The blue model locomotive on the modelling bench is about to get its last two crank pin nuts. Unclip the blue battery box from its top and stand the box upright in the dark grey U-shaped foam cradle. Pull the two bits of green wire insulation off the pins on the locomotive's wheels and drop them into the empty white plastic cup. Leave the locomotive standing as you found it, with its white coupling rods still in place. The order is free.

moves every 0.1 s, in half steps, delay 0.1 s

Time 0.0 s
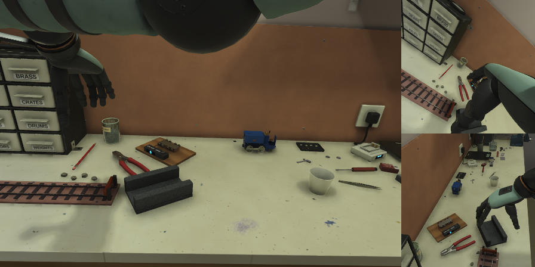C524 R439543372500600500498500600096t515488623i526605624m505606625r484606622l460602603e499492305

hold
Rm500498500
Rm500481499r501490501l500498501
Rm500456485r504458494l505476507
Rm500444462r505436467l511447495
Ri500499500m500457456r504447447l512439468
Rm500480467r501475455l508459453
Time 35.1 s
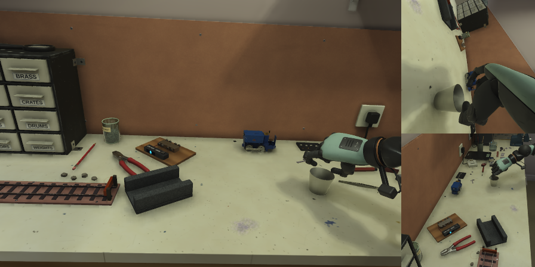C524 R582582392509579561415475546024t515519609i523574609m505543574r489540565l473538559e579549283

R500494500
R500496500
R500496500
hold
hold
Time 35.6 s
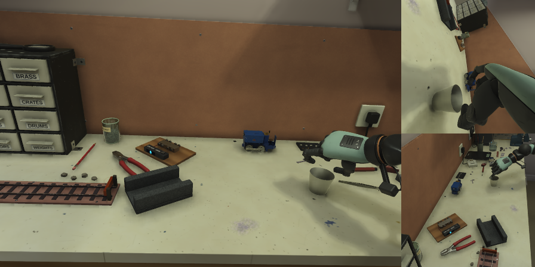C524 R582581392509579561415475545028t515517608i524576610m505544574r489540566l473538559e579549283

hold
R484482525495512505500
R465464549487526511500t500496503i500503503
R457460559484530515500t500494507i500507508
R458466560484530515500t500490512i500507510
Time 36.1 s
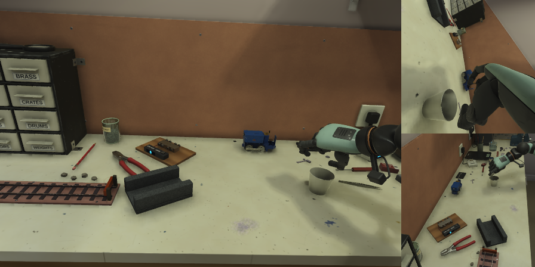C524 R577576398512583554422474557031t515515610i524578611m505544574r489540566l473538559e580549286

R458476560486532515500t500490513i501510513
R458484560486532515500t500488509i501507508
R459494556485530513500t500490504i501511504
R458496560486530513500t500489501i501511501
R459500558486530515500t500490500i501512500
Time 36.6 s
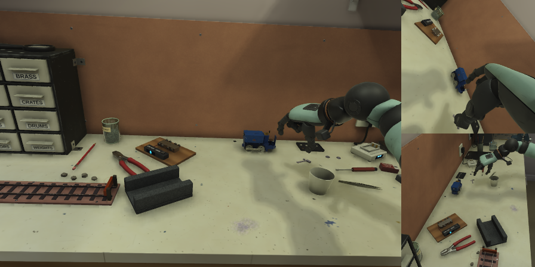C524 R566572414513592537446475581055t515499624i525594625m505544574r489540566l473538559e578547298

R461502558486530515500t500491499i501508499
R460500560485532513500t500494499
R459500558485532513500
R461500558486530513500
R463502559486530513500
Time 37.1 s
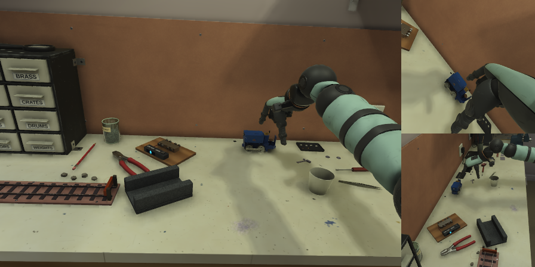C524 R555572430508598520476482595070t515488623i525601626m505544574r489540566l473538559e571542316

R464500555486528513500
R470498546487524511500
R483500527492514506500
hold
hold
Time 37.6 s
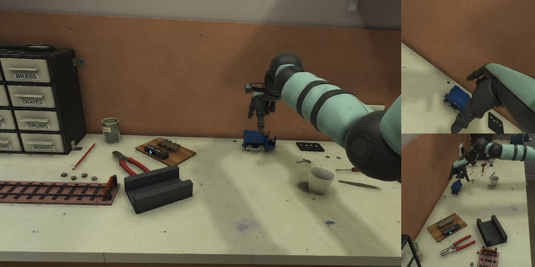C524 R547572441501600509496491600070t515488623i525601626m505544574r489540566l473538559e565535329

hold
hold
Ri500504499m500500505r500500501
Rm500501521r500498513l501498506
Rm500529544r500507537l500501527
Rm500554545r497544554l496525547
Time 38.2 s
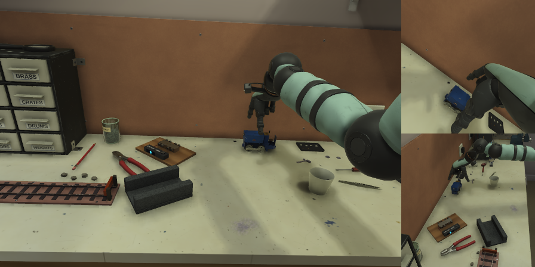C524 R547572440501600509496491600071t515488623i526605625m505543587r489538573l473536562e565535329

Rm500554529r495561543l489557540
Rm500539509r496553520l488560519
Rm500518500
Rr499514498l496517494
R500502500t500502501i500496501m500498500r500503498l502491503
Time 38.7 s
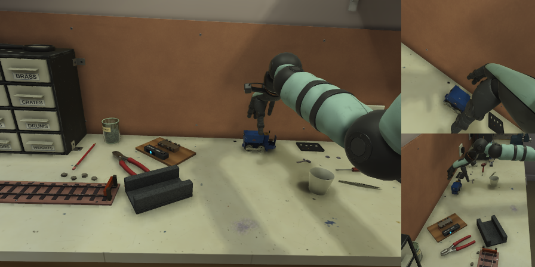C524 R547572440501600509496491600096t515488623i526605625m505604626r485599623l461597606e565535329

R499508506t500505502i499493501m500493500r500497499l502493503
R497514512t500509502i499490501m500489500r501491499l501496502
R496516516500502500500t500511501i499490500m500489500r501490500l500499501
R497518514t500511500i499490500m500489500r501489500l501496501
R497518512t500508499i499490500m500489500r501489500l502491502
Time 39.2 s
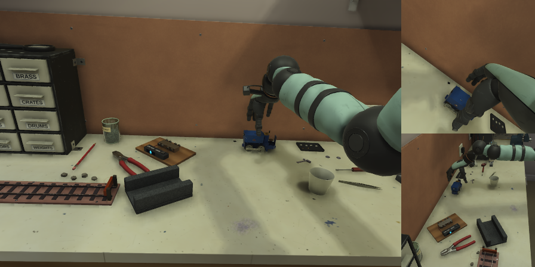C524 R547575442501600509497491600084t515496625i525594626m505595625r485595622l462592608e564533330

R499518512t500505499i499489500m500489500r501489500l502491501
R498520510t500507500i499491500m500495500r500495500l500499499
R498520508t500509500i500497500m500495500r500495500l499503498
R499520506t500501500m500499500l499504498
R499520506t500510499i500494499m500495499l500500498
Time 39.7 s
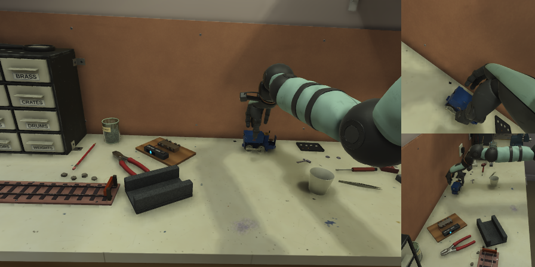C524 R546581445502600509497491600056t515510625i524581626m505582625r486581622l465580611e564532333

R499522504t500500499i500498500m500499500l499506498
R501520502t500504500m500499500l499504498
R501512502i500502500l500501499
hold
Rt500501500l501496500
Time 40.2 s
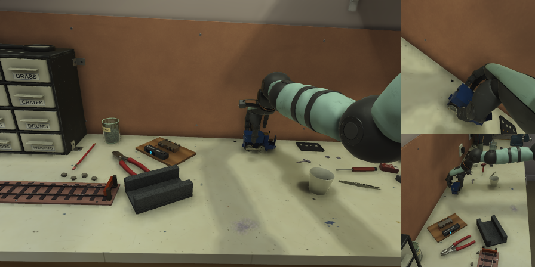C524 R546585447501600509497491600051t515513624i523579626m505580625r486580622l465582610e564531334

hold
Rt500502500i500498500m500498500r500498500l500499500
Rt500505500i500495500m500495500r500495500l501497500
Rl501496500
Rt500505500i500495500m500495500r500495500
Rt500504500i500495500m500495500r500495500l501496500
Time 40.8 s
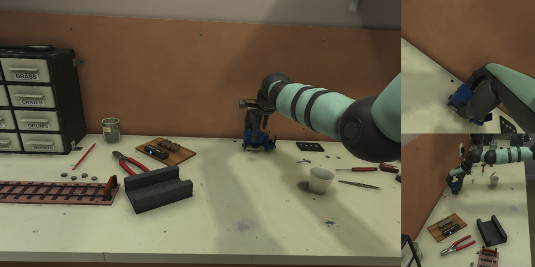C524 R546585446501600509497491600041t515518624i523574625m505575625r487575622l466576610e564531334

Rt500504500i500495500m500495500r500495500l501496500
Rt500499500i500495500m500495500r500495500l501496500
Ri500501500m500498500r500495500l501496500
Rt501518496i499492498m500497499l501494500
Rt503536489i499485496m500494498
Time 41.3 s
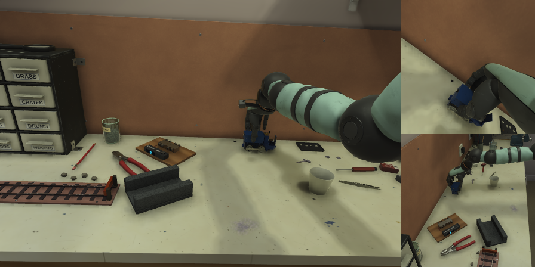C524 R546585446501600509497491600036t515519624i523571625m505570625r487568622l467570610e564531334

Rt505547480i498477492m500489496r500494498
R500500500t505544481i498476492r501492498
Rt505544481i498474491m500486495l500498500
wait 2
Rt506544480l501494500
Rl502489499
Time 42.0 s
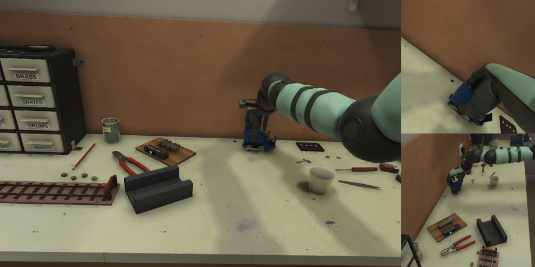C524 R546585446501600509497491600033t515522624i523571625m505570625r487569622l468565610e564531334

Rl502489499
Rt505543481
hold
hold
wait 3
R504498501501500506500
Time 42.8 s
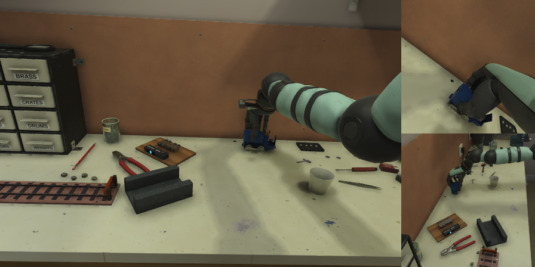C524 R546585446501600509497491600033t516522624i523571625m505570625r487569622l471554609e564531334

R508496500501500515500
R515494499501500521500
R513494499501500523500
R512496501501500521500
R510498500502500519500
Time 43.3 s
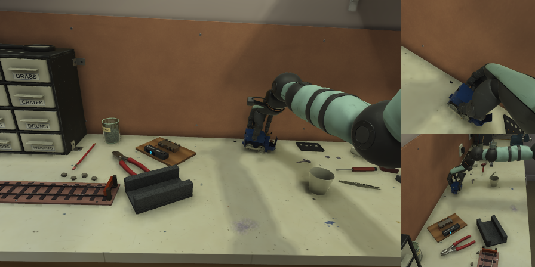C524 R548584446486599509498491600033t516522624i523571625m505570625r487569622l471554609e571533333

R511500499500500516500
R509502498501500515500
R506504499501500513500
R505508497499500512500l500500499
R505510497498500510500
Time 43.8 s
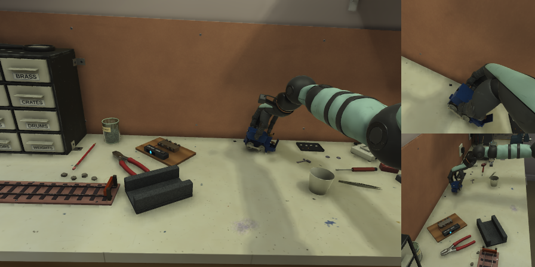C524 R549583447474596510500489599033t516522624i523571625m505570625r487568622l471553608e575533333

R505514497500500508500l500501500
R505516497500500508500l500502501
R503518495498500510500l499504502
R504518493
hold
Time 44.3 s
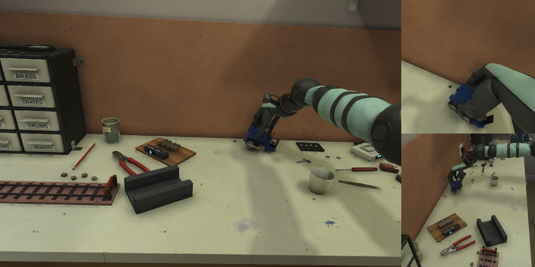C524 R550583447468594510500489599033t517522624i523571625m505569625r487567622l471552607e577532334

hold
R502520492499500506500
R502522492
R502522492497500505500
hold
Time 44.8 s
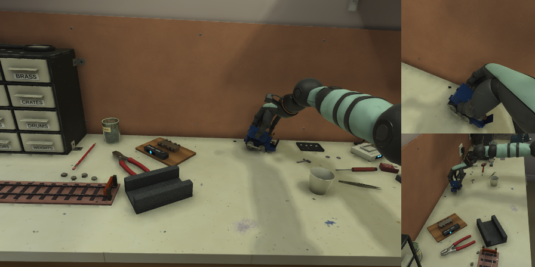C524 R551583447467594511500488599033t518522624i523571625m505569625r487567622l471552607e578532334

hold
hold
R496520491496500499500
R492516492498500493500
R491512494499498489500
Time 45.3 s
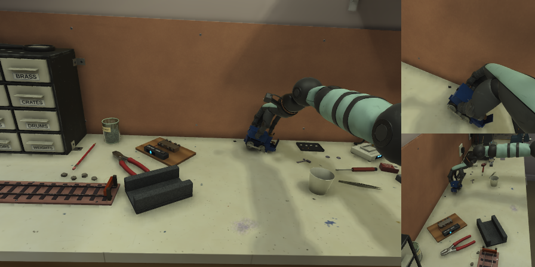C524 R550583447468594511500489599033t518522624i523571625m505569625r487567622l471553608e577532333

R491508494497498487500l500501501
R489506495498500485500l500501501
R486506497498500481500l500499500
R486506499499500477500l500499500
R486506499499500477500l500498499
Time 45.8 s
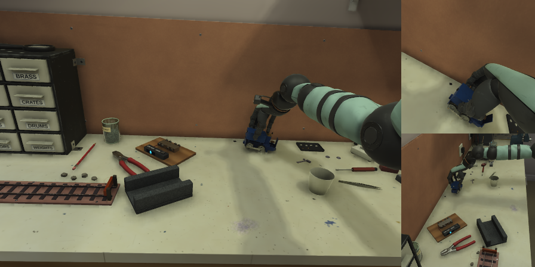C524 R548584447486599510498490599033t517522624i523571625m505569625r487568622l470554609e571533333

R486506499499500479500
R490504500498500481500l500500499
R492500500499500485500l500501500
R494498499499500489500
R496494499
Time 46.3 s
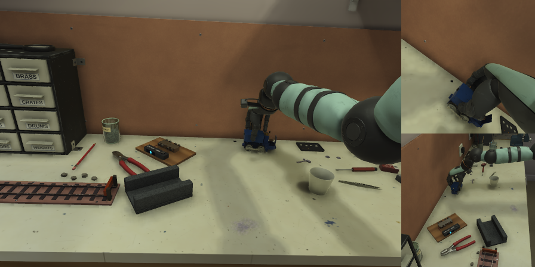C524 R546585446500600509496491600033t517522624i523571625m505569625r487568622l471553608e565531334

R498492501
R500494500
hold
hold
hold
R500490502
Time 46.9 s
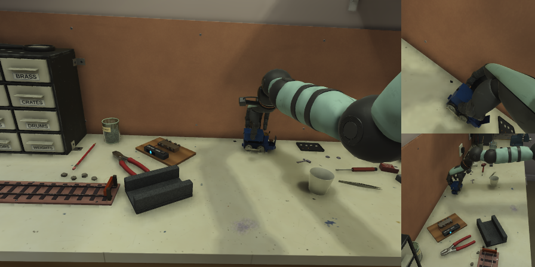C524 R546584446502600508496492600033t517522624i523571625m505569625r487568622l471554608e564531334

R500480502
R496474501
R492474498
R494484501
hold
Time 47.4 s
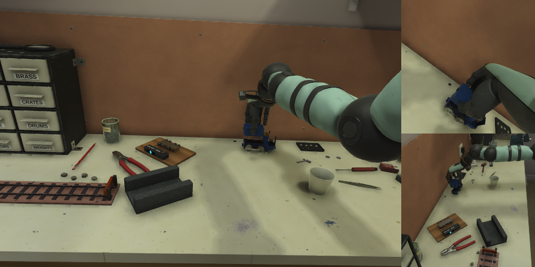C524 R545578446502600508496492600033t517522624i523571625m505569625r487568622l471554608e563531334

R502500500
hold
hold
hold
R495502478500502500500
R491504454500504500500
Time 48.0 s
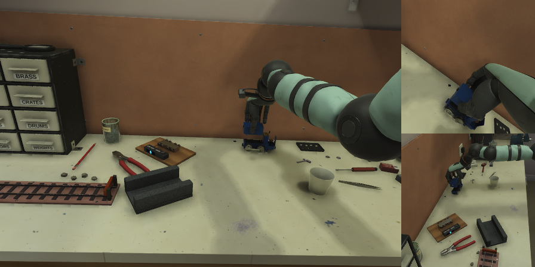C524 R545578446502600508497492600033t517522624i523571625m505569625r487568622l471554608e563531334

R485508435500506500500
R485510428500508500500
R483524428500506498500
R485540435500504498500
R490548456
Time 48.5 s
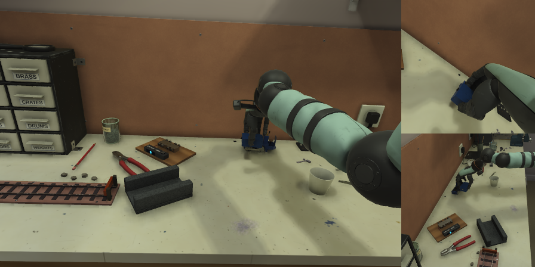C524 R540584426503600509502491600033t517522624i523571625m505569625r487568622l471554608e562540317

R496550476
R498542491
R499530496
R500514500
hold
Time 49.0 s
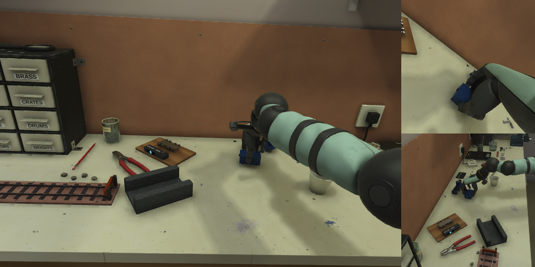C524 R540593423503600509502491600033t517522624i523571625m505569625r487568622l471554608e563542313

hold
Rt502534488i498480494m500490497r500495499
Rt500512498i499493499m500497499r500498500
Rt500499500i500501500m500501500r500501500
Rl500501500
Ri500501500m500501500r500501500l500502500
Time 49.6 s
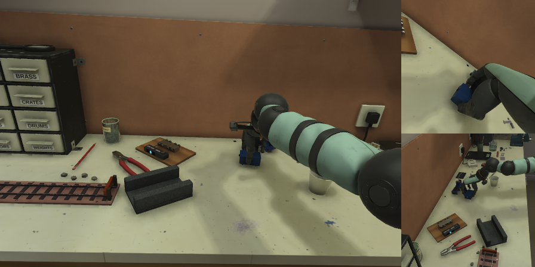C524 R540593423503600509503491600036t517520625i523572625m505571625r487569622l471554608e563542313

Rt500500499i500501500r500501500
Rt500498500i500503500m500503500r500503500l499504500
Rt500494500i501507500m500507500r499507499l498508501
Rt499492500i501509500m500510500r499509499l497514501
Rt499492500i501510500m500511500r499511499l496521501
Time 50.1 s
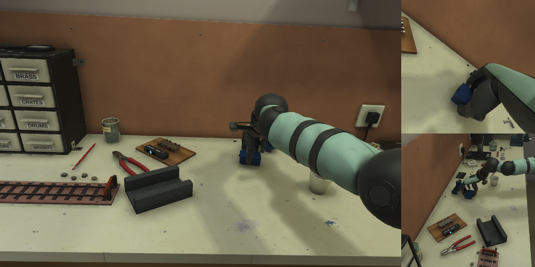C524 R540593423503600509502491600045t517516624i523577626m505576625r487574622l469560609e563542313

Rt499492500i501510500m500511500r499511500l496521501
Rt499491500i501511500m500511500r499511500l496518500
Rt499490500i501511500m500511500r499511500l497512499
Rt499489500i501511500m500511500r499511500l498509498
Rt500489500i501508500m500511500r499511500l498509497
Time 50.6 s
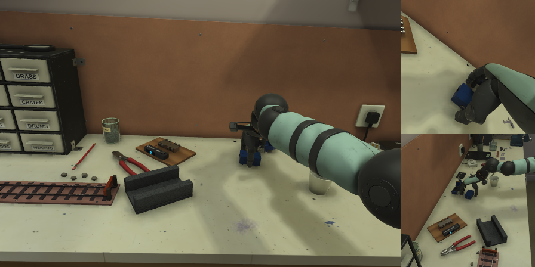C524 R540593423503600509502491600075t515503624i525594626m505593626r485591622l463588609e563542313

Rt500489500i501509499m500511500r499511500l498510496
Rt500490499i501506499m500508500r499510500l498510495
hold
Rl499504498
Rl500501500
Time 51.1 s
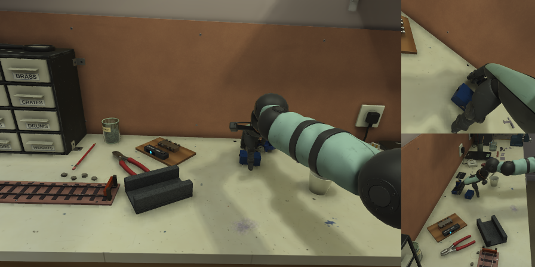C524 R540593423503600509502491600096t515489623i526605625m505606626r484606622l461601603e563542313

hold
Rl500499500
Rl500501500
hold
hold
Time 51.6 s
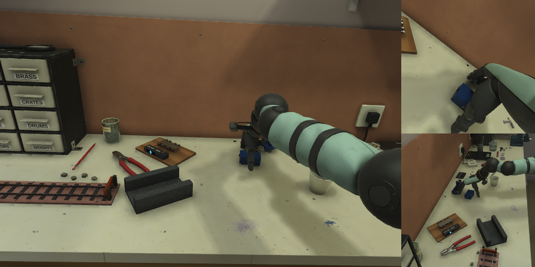C524 R540593423503600509502491600096t515488623i526605625m505606626r484606622l461601604e563542313

hold
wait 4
R500498500
R500482500500498500500
R500466500503492497500
R500470498506482493500
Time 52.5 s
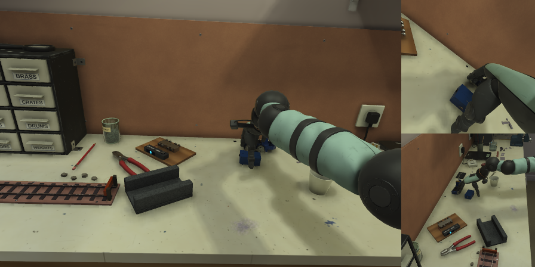C524 R540590423503600509501491600096t515488623i526605625m505606626r484606622l460602603e563542313

R501484496507472489500
R501494496507468489500
R500494498509468490500
R501496496509468490500
R501498496509470490500
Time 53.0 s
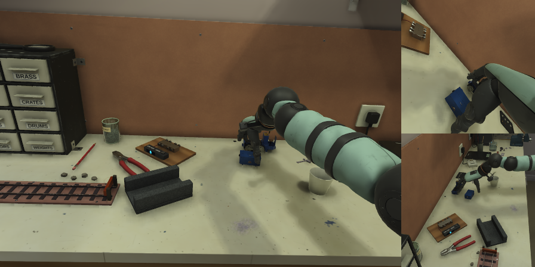C524 R540586423510598519470485594096t515488623i526605625m505606626r484606622l460602603e568544309

R500496498509470490500
R501498496509468490500
R503498497509468488500
R503498497509468490500
R500498498509470490500
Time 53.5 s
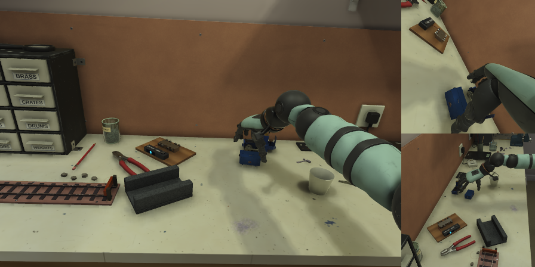C524 R541586422513595530445482581096t515488623i526605625m505606626r484606622l460602603e571545307

R503498497509470490500
R501498496509468490500
R503498497509468490500
R502498499509470490500
R502498499507472489500
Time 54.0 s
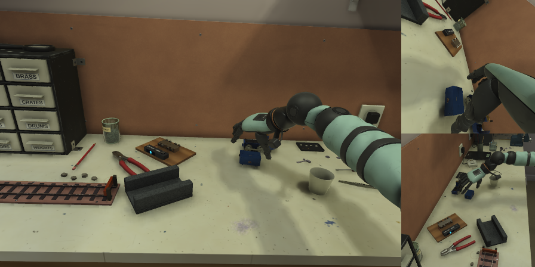C524 R541585422512590542421483560096t515488623i526605625m505606626r484606622l460602603e574545307

R502498499504482493500
hold
hold
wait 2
Rm500494500r500499500
Rm500470495r502480500l502492504
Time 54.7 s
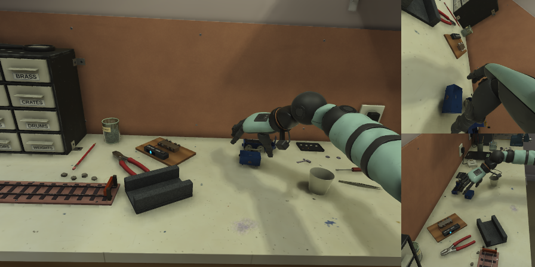C524 R541584422511589545415485550096t515488623i526605625m505606626r484606622l460602603e576544309

Rm500445474r504448487l507465505
Rm500448456r505437457l512440487
Rm500468458r503456447l511445460
Rr501483460l505470456
Rr500499482l501493470
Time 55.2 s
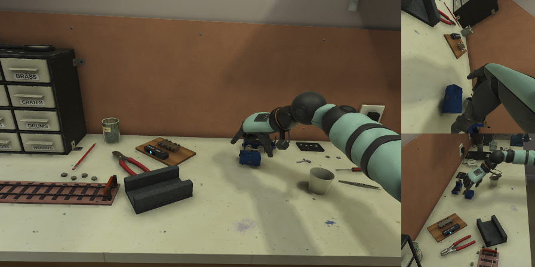C524 R541584422511589545415485550072t515488623i526605625m505545582r489540577l473538581e576544309

Rm500499494r500500494
R500502500500498500500t500507502i500498501m500500496l500500494
R498506500503488497500t500510501i499495501
R498512500506478491500t500509501i499492501
R500514500509476490500t500506500i499490500
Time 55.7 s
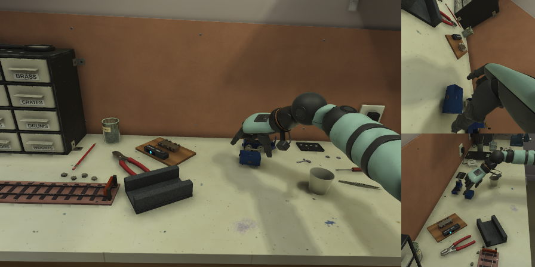C524 R541585422510588547412486545062t515495624i525601626m505544575r489540566l473537560e576544310

R500516500509474490500t500505500i499495500
R500522500509476490500i500495500
R500528500506478491500t500505501i500496501
R499532498503486495500t500510501i499490501m500500497r500501498l500501498
R500526500t500499500i500499500m500500499r500501500l500501500
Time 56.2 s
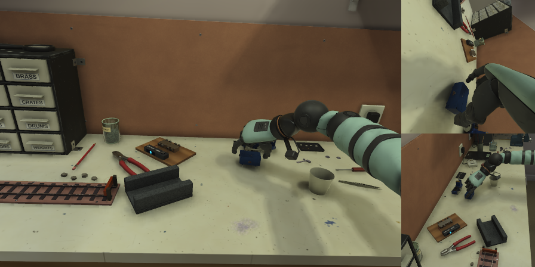C524 R541591422507583555403492524050t515502625i525591626m505544574r489540566l473537560e578543314

R500516498t500497499m500500501
R500506500t500495499m500500502r500500501l500500501
Rm500500501
hold
Rt500503499i500499500
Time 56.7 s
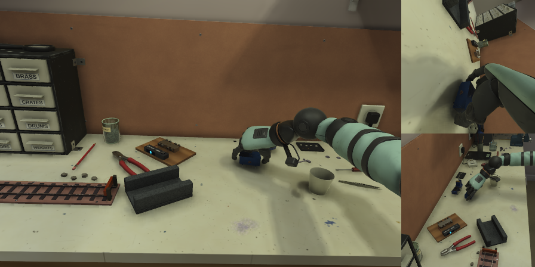C524 R541594422507583556403492523050t515502624i525591626m505544574r489541566l473538559e578543314

Rt501507494i500496497
hold
Rt500505493i500495494
Rt500504493i500496493
Rt500504493i500496493
Rt500502498i500498498
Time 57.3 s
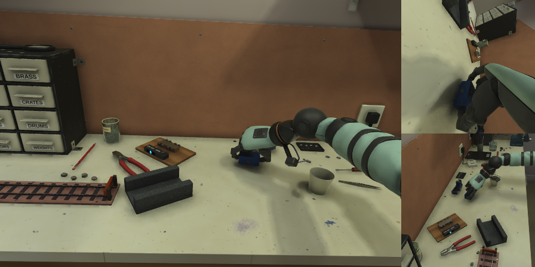C524 R541594422507583556403492523038t516511614i524584617m505544574r489541566l473538559e578543314

Rt500503502i500495502m500500499r500500499l500500499
Rt500507503i499490502m500500497r500500497l500500497
Rt500510502i499488501
Rt500511500m500500497r500500497
Rt501512498i499489498m500500497r500500497l500500498
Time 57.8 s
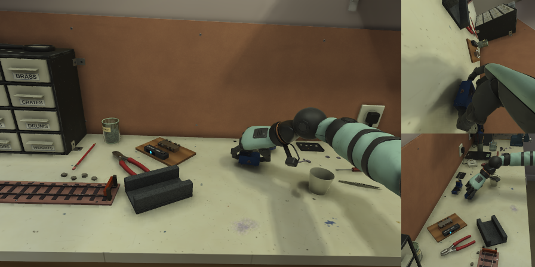C524 R541594422507583556403492523037t515511617i524583620m505544572r489541563l473538557e578543314

Rm500500497l500500498
Rm500500497r500500497l500500498
Rt502510498m500500497r500500497l500500498
R498496500
R495474497500498500500i499488498m500500497r500501497l500501498
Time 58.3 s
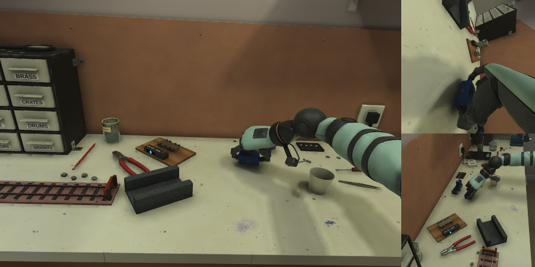C524 R541594422507583556403492523036t515512616i524584619m505544567r488541559l473538554e578543313

R488450491500496500500
R472436481500492500500m500500497l500501498
R452434470500488500500m500501498r500501499
R436444459500484500500
R428460451500482500500m500501499r500501499l500501499
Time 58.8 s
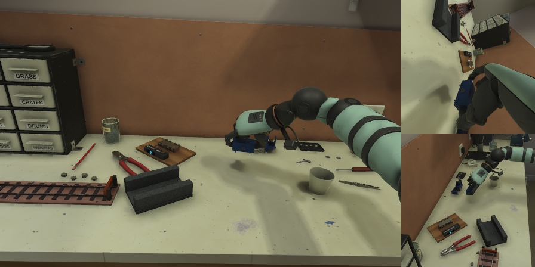C524 R531578415502583556401492514037t515512615i524583619m505545563r488542556l472539551e576543313

R421480445498480500500
R417494444498478501500
R416498446500478502500
R416498446500478500500
R416498446500478500500
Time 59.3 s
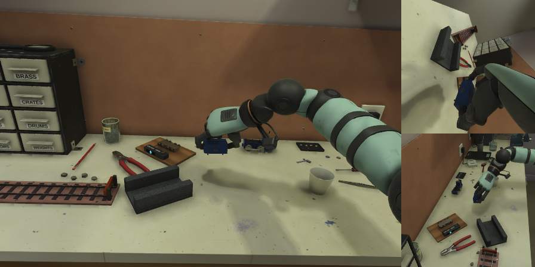C524 R508576400491583555400493494037t515512615i524583619m505545563r488543556l472540551e571544310

R416498446500478500500
R417502444500478502500
R418506447500478502500
R428514451500480500500
R436518458500484500500
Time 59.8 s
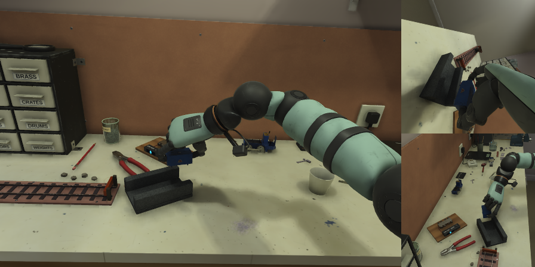C524 R485577385480583552404493475037t515512615i524583619m505545563r488543556l472540551e565544309

R450520467500488502500
R464516479500490502500
R484510490
R495502497
hold
